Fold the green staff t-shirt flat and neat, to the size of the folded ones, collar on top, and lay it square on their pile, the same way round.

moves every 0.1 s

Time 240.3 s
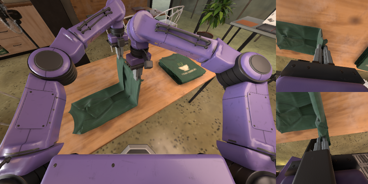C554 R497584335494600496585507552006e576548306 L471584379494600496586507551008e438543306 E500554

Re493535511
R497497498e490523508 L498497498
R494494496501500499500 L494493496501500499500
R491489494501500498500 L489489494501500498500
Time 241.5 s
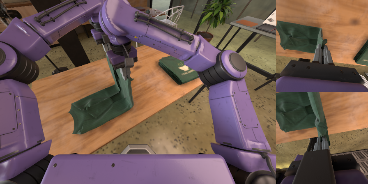C554 R484574326502600501586498552006e560545307 L457574370502600502585498552008e414535298 E500554

R470495481503500496500 L470495481502500496500
R469499481503500496500 L470499481502500496500
R469503481502500496500e469493492 L469503481502500496500
R469506481502500497500e468498493 L469506481502500497500
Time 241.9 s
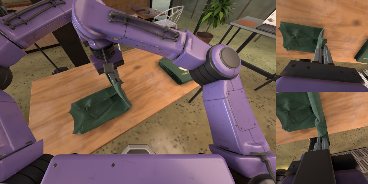C554 R473573320507600504585492551006e549540304 L446573364506600505585492552008e400535291 E500554

R471509482502500497500e469500493 L470508482502500496500
R472510483502500497500e471500492 L472509483
R474510484502500498500e472502493 L474510484501500497500
R475511485502500498500 L476511485
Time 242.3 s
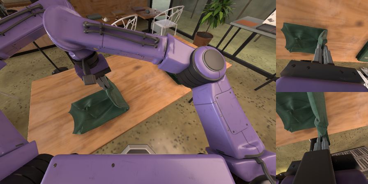C554 R463576314511599506585488551006e538540302 L436576358510599507585488552008e389539283 E500554

R478512486 L477512486501500498500
R480513487501499499500 L480512488e480516485
R482512489501499499500 L482512489500500498500
R485511490 L485512490500500499500
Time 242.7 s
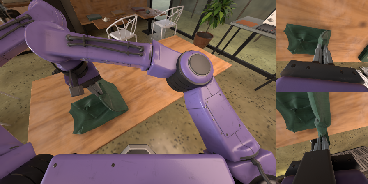C554 R455581309512599507584485552006e531542299 L429581353512599508585485551008e381544278 E500554

R487510493501500499500 L487510492500500499500
R492507494 L492507494
hold
hold
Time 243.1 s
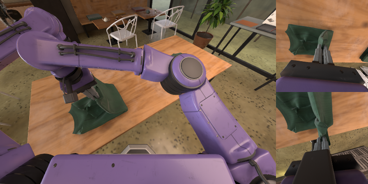C554 R452584307514599508584484551006e527543298 L425584351513599508584485551008e378547275 E500554

hold
hold
R500500500
hold
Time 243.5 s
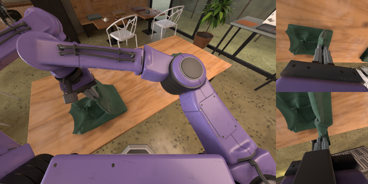C554 R452584307513599508584484551006e527543298 L425584351513599508584485551008e378547275 E500554

hold
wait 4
R501500501 L501500501 B500500501
B500500503
R502500501500501500500 L502500501501501499500 B500500505
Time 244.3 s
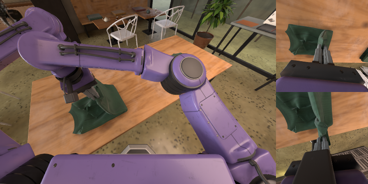C554 R452584307513599508584484551006e527543298 L425584351513599508584485551008e378546275 E500554

L503500501 B500500506
R502499500 L504499501 B500500508
R504499501500501500500 L505499502500501500500 B501500509
R505499502500502500500 L507499503 B501500511
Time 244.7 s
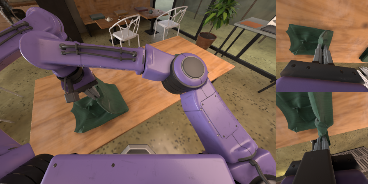C554 R453583308513599508585485550006e528543298 L427583352514599508585484550008e379546276 E500554

R507500503 L509500504500502500500 B501500512
R507500503500502500500 L511500505500503500500 B500500514
R508500502500503499500e507500503 L512500505500503500500 B500500515
R509500503500503499500e507501504 L514500506500503500500 B500500516
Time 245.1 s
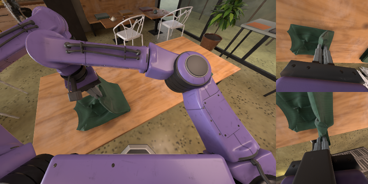C554 R455584308514599508587484548006e531542299 L430584354514599508587484548008e381545278 E500554

R510500503500503500500 L516500507500503500500 B501500517
R512500505500503500500 L517500508500503500500 B501500518
R512500505500504500500 L519500508500504500500 B501500520
R513500504500504499500 L520500508501504500500 B501500521
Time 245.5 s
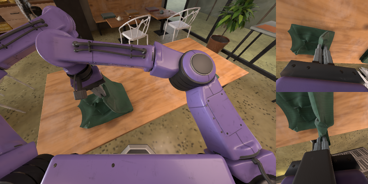C554 R459584310514599507588484544006e534542300 L436584356514599507589485544008e385544282 E500554

R513499504500505500500 L521499507501505499500 B501500522
R515499504500505500500 L522499508501504499500 B501500522
R516499505500505500500 L523499508500505499500 B501500523
R517500505500505500500e515500505 L525500509500505500500 B501500524
